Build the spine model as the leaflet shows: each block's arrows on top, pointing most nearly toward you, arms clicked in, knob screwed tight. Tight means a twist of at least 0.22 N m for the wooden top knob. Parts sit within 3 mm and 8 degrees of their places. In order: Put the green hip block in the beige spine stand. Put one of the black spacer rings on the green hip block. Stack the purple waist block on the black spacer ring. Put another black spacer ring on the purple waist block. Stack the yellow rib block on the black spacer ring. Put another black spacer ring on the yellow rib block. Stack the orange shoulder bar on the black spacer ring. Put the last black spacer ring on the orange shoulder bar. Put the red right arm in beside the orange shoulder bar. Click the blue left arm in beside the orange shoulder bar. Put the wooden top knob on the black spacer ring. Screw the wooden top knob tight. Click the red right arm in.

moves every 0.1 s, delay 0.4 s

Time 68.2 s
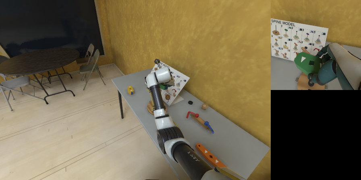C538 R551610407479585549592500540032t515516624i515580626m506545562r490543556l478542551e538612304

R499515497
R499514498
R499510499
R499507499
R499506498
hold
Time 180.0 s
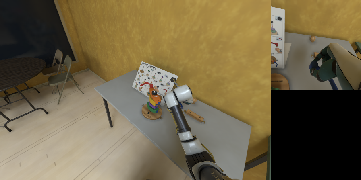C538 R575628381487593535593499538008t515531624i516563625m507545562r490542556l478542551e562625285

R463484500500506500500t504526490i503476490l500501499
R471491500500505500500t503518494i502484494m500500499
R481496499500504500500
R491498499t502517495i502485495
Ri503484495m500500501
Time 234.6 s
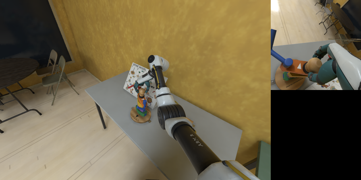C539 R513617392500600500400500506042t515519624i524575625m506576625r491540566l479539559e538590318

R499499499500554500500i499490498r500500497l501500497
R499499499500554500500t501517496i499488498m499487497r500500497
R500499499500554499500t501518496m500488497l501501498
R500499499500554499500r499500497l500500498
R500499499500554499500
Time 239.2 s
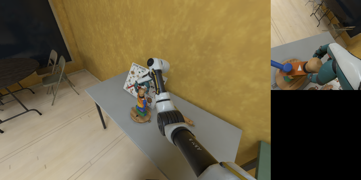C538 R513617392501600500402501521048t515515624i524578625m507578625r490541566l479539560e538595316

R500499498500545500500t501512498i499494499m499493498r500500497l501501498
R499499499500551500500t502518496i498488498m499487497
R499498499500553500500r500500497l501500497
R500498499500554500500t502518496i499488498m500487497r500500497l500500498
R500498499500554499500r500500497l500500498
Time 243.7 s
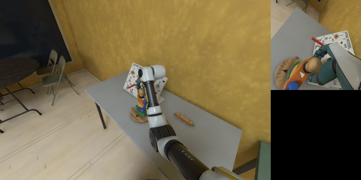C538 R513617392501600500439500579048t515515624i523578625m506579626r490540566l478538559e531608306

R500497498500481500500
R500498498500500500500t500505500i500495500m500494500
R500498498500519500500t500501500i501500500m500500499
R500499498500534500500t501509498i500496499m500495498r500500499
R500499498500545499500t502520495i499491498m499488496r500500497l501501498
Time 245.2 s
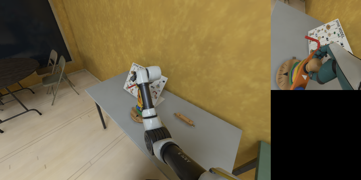C538 R513617392499600499482500598038t515521624i524573625m507575626r490540560l479540555e523610302

R503498498500553499500l500501499
R503498498499549499500t506529492r500501499
R503499497499545499500t508527492i497488497m500484495r499502499
R503499497499538499500t510526493i497489497m500485495
R503499497499529500500t511525494m499486496
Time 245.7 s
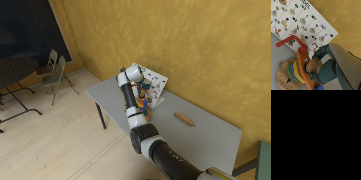C538 R513617393499600500568501573037t512521624i525572625m506575626r490541557l478541552e510602303

R502499497499524500500t512524494i497491498m498487496
R502499497499521500500t513524494
R502499496499514500500t514524494
hold
Rt511526493
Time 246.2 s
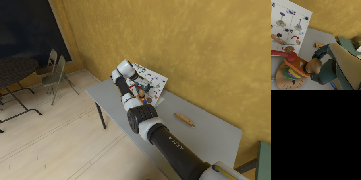C538 R513617393500600501599500513037t509521624i525571625m507574625r490543556l478542551e508583312

Rt511528492i498489497
hold
Rt506515497i499494499m500494498
Rt499500500i500500501m500499500
R501499497500500500500t500498500i500502500m500502500
Rt500496500i500504500m500504500
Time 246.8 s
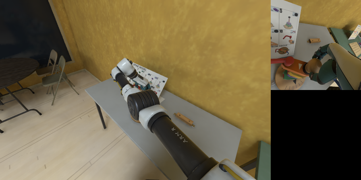C538 R513617393501600500600499494037t512520624i524572625m506573625r490543556l478542551e508570316

R500499497500499500500t502491500i500510500m500510500r500499502l500499501
Rt503492500i499508500m500507500r501496503l500500503
R499498498500494500500t503496500r500499505l500499504
R499498498500486500500r500499504l501497504
R499499498500479500500t500501500r500501505l501498505
R499499498500474500500t500501500
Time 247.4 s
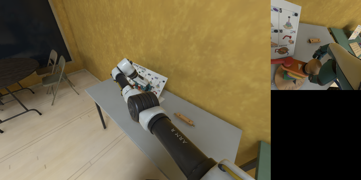C538 R514617393501600500600499495053t513512624i525579626m506581625r490542557l478541552e508572316

R499498498500467500500t500501500r500500503
R499498498500461500500r500500502l500500501
R499498498500460500500
R499498498500463500500t500505500i500495500m500495500r500499501
R499498498500476499500t500512500i500488500m500488500l501500501
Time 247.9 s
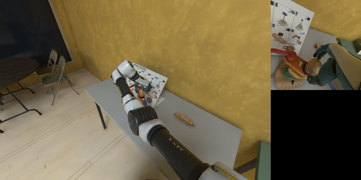C538 R513617393500600500596500527057t515511624i524582625m506582625r490541564l478539558e508587311

Rt500512500i500489500m500488500
R499499499501499500500t500503500i500499500m500499500
Rt501513497i499495498m500497498r500501498l500500498
R499499498500502500500t502524494i499489498m500491497r500500497
R499498499500503500500t503529492i499486497m500488496r500500497l501500497
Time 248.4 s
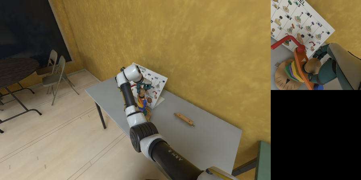C538 R513617392501600500567500574042t515518625i524574626m506574625r490540566l479539560e509602303

R500498499500509500500r500500497
R500498499500516500500t504529491i498484496m499485495r500500497l501501497
R500498499500523500500r500500497
R500498499500526500500t507529492r500500497l500500498
R500498499500528500500t510529492m500486496r500501497l500500498
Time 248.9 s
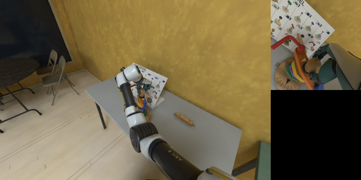C538 R513617392500600500570500572038t514520624i524573625m506573625r490540563l479539557e509602303

R500498499500528500500t513529492l500500498
R500498499500528500500t516528492i497487497m500488496r500501498l500501498
R499498500500528500500t518526493m500490497
R499498502500525500500t519525494i497488498m499492498r499501499l500501499
R499499503501522500500t520523495i497488498m500494499l500501499
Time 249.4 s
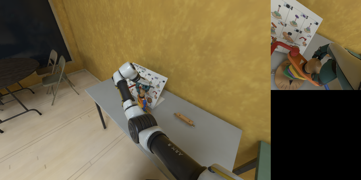C538 R513617392500600500592500538035t506521623i525571625m506571624r490541558l479540553e508594308

R499499502501516501500t520521495i497489497r499501499
R500499502t519519496i497490497m500495498r500502499
Rt519516497i498491498
Rt518515498m499496499
Rt519518497i498489498m499495499
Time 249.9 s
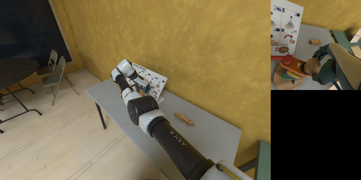C538 R514617393501600499600499497034t505522623i524572625m506570625r490542557l478541551e508576316

Rt514514498i499491498m500496499
Rt504504500i500497500m501499500
Rt500499500i500501500m501502500
Rt501497500i500504500m500504500
Rt503494500i500506500m500505500
Rt508491501i500509500m500510500r500500503l501498503
Rt511491501i500505500r500499504l500498505
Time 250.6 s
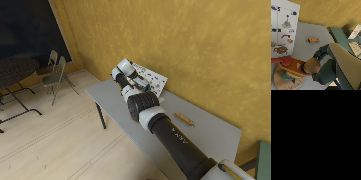C538 R514617392500600499600500494034t504522623i523572625m506569624r490543556l478542551e508572317

Rt508496501m500505500r500497507l500499504
Rt504500500r500499504l500500502
Rt501502500r500500503l500500502
R499495498t501498500i500504500m500504500r500500502
R499484498r500500502l500500502
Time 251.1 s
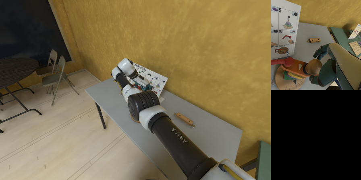C539 R514617393500600500600500493055t511511624i523581625m506581625r490543559l479540554e508571316

R499473498500499500500
R499472498500493500500r500499501l501500502
R500478498500487500500t500493500i500506500m500506500r500499501
R500484498500483499500t500490500i500509500m500509500r500499501
R500486498500482499500t500492500
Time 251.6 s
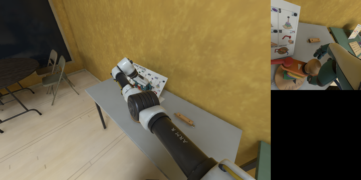C538 R514615393500600500600500493060t515510624i523584625m506585625r490541564l478540557e508571316

R499488497500484500500
R499489498500486500500m500501501
R499491498500489500500
R499493499500491500500
R499495498500493500500
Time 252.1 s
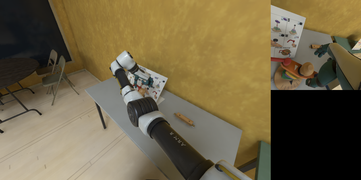C538 R514604393500600500599500515078t515500624i523593625m506593625r490540566l479539559e507579314

R499495499500495500500
hold
hold
R500498498
hold
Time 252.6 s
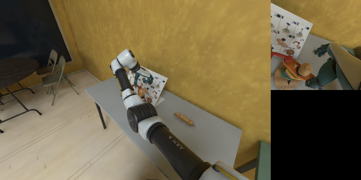C538 R514601392500600500594500534080t515499624i523594625m506594626r490540566l479540559e507584312

hold
Ri500501500m500498499
Rt500497500i498504500m499484496
Rt500493500i495508500m499460480
Rt500490499i493509499m500456465
Rt500492499i494506498m501471461
Rm501489471
hold
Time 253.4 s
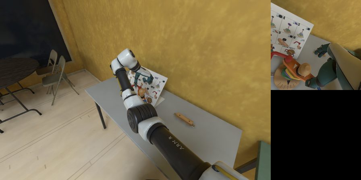C538 R514601392500600500594500535079t515498624i523596625m506589624r490540566l479540559e507584312

Rm500499494
hold
hold
Rm500500499
hold
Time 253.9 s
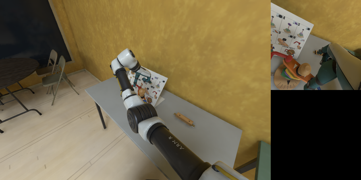C538 R514601392500600500594500535070t515488623i515602625m506544577r490540566l479540559e507584312

R499498501501499500500t500509501i500496500
R497498510503496500500i500496500
R495499521505492501500t500508501i500498500
R494506530507489503500t500506500
R493514533508486505500t500506500i500504498
R495522528508486505500t500505500i500504498
R497526518507488504500t500506500i500509498
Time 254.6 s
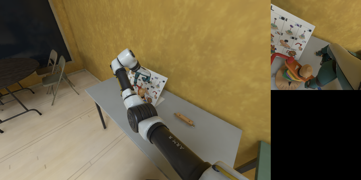C538 R513601396500600502592500539058t515496624i515594627m506543574r490540566l479540559e507583312

R498525509506491503500t500506500
R498519504505493503500t500505500
R499508501t500505500
R499502499t500505500
Rt500504500
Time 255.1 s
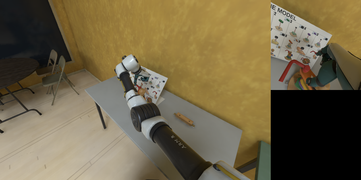C538 R511610409491599512582500557051t515505624i515597626m506543574r490540566l479540559e510584313

Rt500504500
hold
Rt500503500
hold
R499499499t500502500
Rt500502500
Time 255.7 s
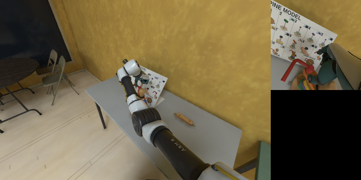C538 R510614410489598515579500561044t515514624i515601625m506543574r490540566l479540559e512590312

Rt500501500i500498501
Rt501512498i500484503m500500498r500500498l500500499
Rt500501500i500497500m501500500r500500501l500499500
Rt500500501i500500499m500500501r500500501
Rt500499501i500504498l500500501
Rt500501500i500498499
Rt500502500i500496500
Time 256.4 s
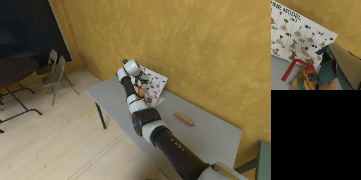C538 R510614410489598515579500561036t515519624i515596627m506543574r490540565l479540559e512589312

Rt500503500i500495500
Rt500502500i500495500
Rt500502500i500496500
Rt500502500i500495500
Rt500502500i500495500
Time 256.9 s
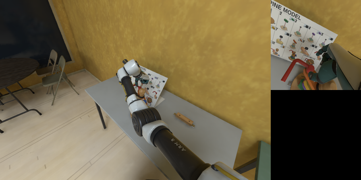C538 R510614410489598515579500561032t515521624i515593625m506543575r490540566l478539560e512589312

Rt500503500i500495500
Rt500503500i500495500
Rt500503500i500495500
Rt500504500i500495500
Ri500495500
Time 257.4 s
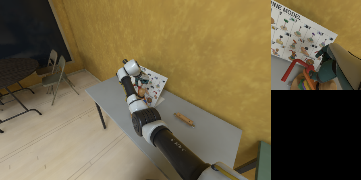C538 R510614410489598515579500561025t515524625i515585625m506543575r490540566l478539560e512589312

R499500498t500497500i500495500
R500505498i500495500
R501509498t500504500i500495500
R501506498t500505500i500495500
Rt500505500i500495500
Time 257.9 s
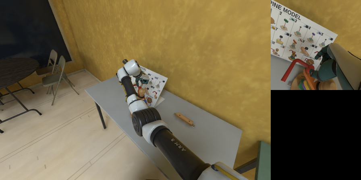C538 R510614410489598515579500561016t515529625i515577626m506543575r490540566l478539560e512589312

Rt499505500i499495500
Ri499495500
Rt500505500i500494500
Rt500505500i500494500
Rt500505500i500494500
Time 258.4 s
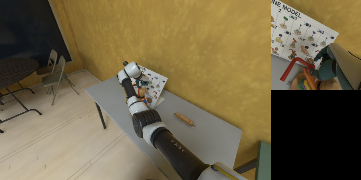C538 R511618410489598515579500561011t515531625i516569626m506543575r490540566l478539560e512591311

Rt500505500i501494500
Rt500505500i501493500
Ri501493500
Ri501493499
Rt501512495i502487495m500500498r500500498l501500499
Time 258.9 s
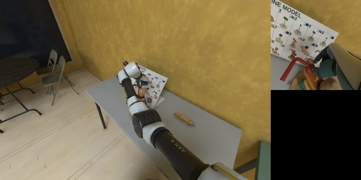C538 R511617410489598515579500561000t515538625i515561626m506543575r490540566l478539560e512591311

Rt502521491i504479491m500500497r500500497l501500497
Rt501514495i502488495m500500497r500500497
Rt501504499i501497499m500500497r500500497l501500497
R499501499m500500497r500500497
R499504499t501504498m500500497r500500497l500500498
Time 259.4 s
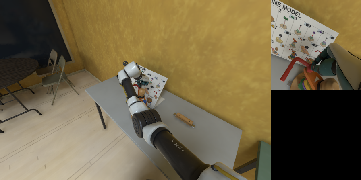C538 R511617410489598515579500561000t515542625i517553626m506543574r490540566l479539560e512591311

R500507499m500500497r500501498l500501499
R500508498t501505497i501495498m500500499
R500511498t503520491i504480491
R499514499t505533483i507468481m500501499r499501499l500500499
R498514498t506537479i509464477m500501498r499501498l500501498
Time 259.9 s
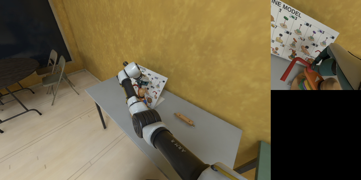C538 R510618410489598515579500561000t515543624i517554626m506543569r490540561l479539555e512591311

Rm500500497
Rm500500497r500501498l500501498
Ri508464477r500501498
Rm500501498
R498513497r500501499l500500499
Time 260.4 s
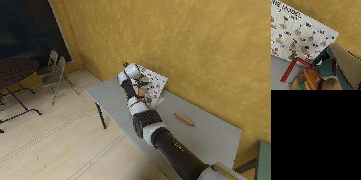C538 R511619412489598517579499561000t514545623i516553625m506544567r490541559l479541554e512592312

Rr500501499
R498512498
R498506498
R498501498
R498495498
R498492497t509532482i507466479
R498491497t507515492i503481490m500499503r500499502l500499501
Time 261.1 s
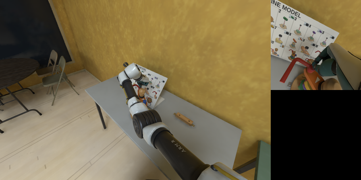C538 R511619412489598517579498561000t511546622i517552625m506545563r490543556l478541551e512592312

Rt505489501i499506499m500497506r500497506l501499503
Rt505474502i498521500m500499509r500498507l501498507
Rt503476502i497521501m500500508l501499507
Rr500500502
Rr500500502l500500502
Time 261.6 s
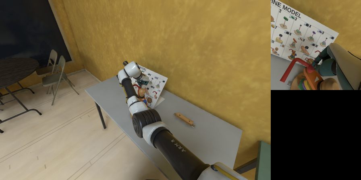C538 R511617410489598515579500561000t510546622i518552625m506544565r490542557l478541552e512591311

Ri500501500r500500502
Rr500500502
hold
R500500498
R500506499
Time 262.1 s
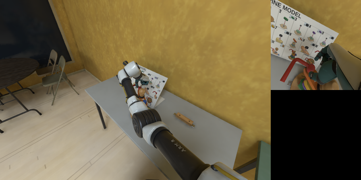C538 R510617410489598515579500561023t515521624i515573626m506544574r490540564l479539559e512591311

R499511499
R499514499
R499512498
R500507498
hold
hold
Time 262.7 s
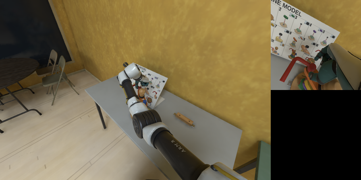C538 R511620410489598515579500561023t515520624i515573626m506544574r490540566l478539559e512592311

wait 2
R499497499t501506500i500494500
Rt500512500i500488500
Rt500512500i500487500
Rt500509500i500493500
Rt501505499i501492498
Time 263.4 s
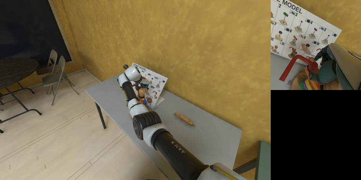C538 R511623410489598515579500561023t515521624i515573626m506544574r490540566l478539559e512593310

Rt502520493i504478491m500500498r500500498l501500498
Rt504532486i507467484m500500497r500500497
R500497499t504535484i507467483m500500497r500500497l501500497
R499495499t504537483i507466482m500500497r500500497
R499494499t504537482i507465481m500500497r500500497l500500498
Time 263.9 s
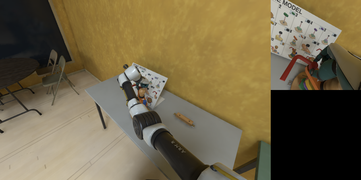C538 R511623410489598515579500561010t515529625i515563626m506544574r490540566l478539559e512593310

R499494498m500500497r500500497l500500498
Rt505535484i507466482m500500497r500500497l500500498
Rm500500497l500501498
Rt504533485i506467483m500500497r500501497l500501498
Rt504533486i506468484m500500497l500501498
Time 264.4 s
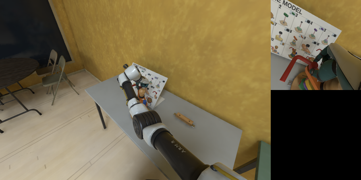C538 R511622410489598515579500561008t515530624i516561625m506544569r490540561l479539556e512593310

Rt504532486i506469485l500501498
R500494499t504531487i505470485m500501498r499501499
R500489499l500501499
R500484499
R499484498r500502499
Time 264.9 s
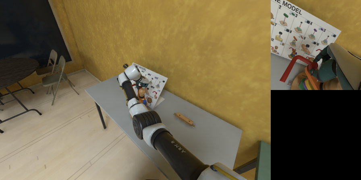C538 R511622410489598515579500561008t515530624i516561625m506544564r490541557l478541552e512593310

R499488498
hold
hold
hold
hold
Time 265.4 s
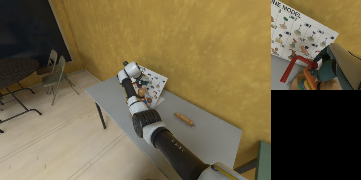C538 R511617410489598515579500561009t515530624i517562626m506545563r490543556l478542551e512591311

R499502498501502499500
R499506497501504498500t505532486
R498508497501504499500
R499506499
R500505499
R500505498i505469485
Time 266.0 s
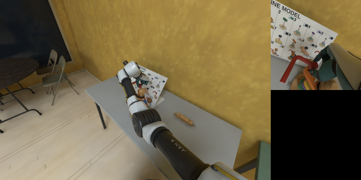C538 R511617410490598516580499560009t515530624i517562626m506545563r490543556l478542551e512591311

hold
hold
hold
R499502499
R499505499
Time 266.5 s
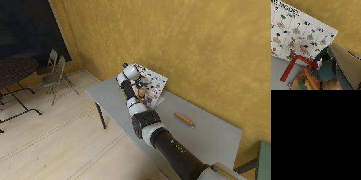C538 R511621410490598517582498557009t515530624i516562625m506545563r490543556l478542551e511592311

R500508499
R500510498
R500513498
R499511499
R499514498t504533485i506468484
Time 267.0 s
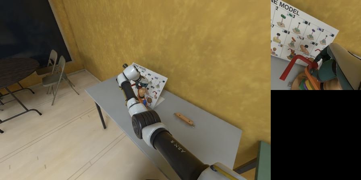C538 R510622411490598517582498557009t516530624i515562625m506545563r490543556l478542551e512592311

R499516498
Rt504535484i506466482
R499510499i507465481
R499506499t504536483
R499501499
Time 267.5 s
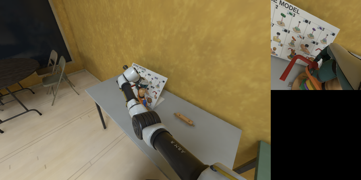C538 R511625411490598518582498557009t516530624i516562625m506545563r490543556l478542551e512593311

R499496499
R499491498
R499491498
hold
hold
hold
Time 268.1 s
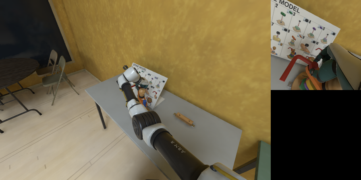C538 R511624411490598517582498557009t515530624i515561625m506545563r490543556l478542551e512593310

hold
R500495498500497500500t504535484i507466482
R500496499500495500500
R500498498500496500500
R500501498t503527490i505474488
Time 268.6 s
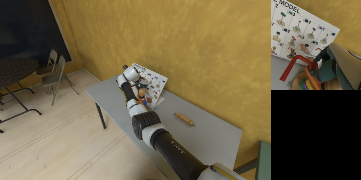C539 R510624410491598517582498557009t515529624i515561625m506545563r490543556l478542551e512593309

R499501498500499500500t501510497i502490497
Rt500499500i500501500
Rt500497500i500503500
Rt500495500i499504500
Rt500490500i499511500m500498503r500498504l500498504
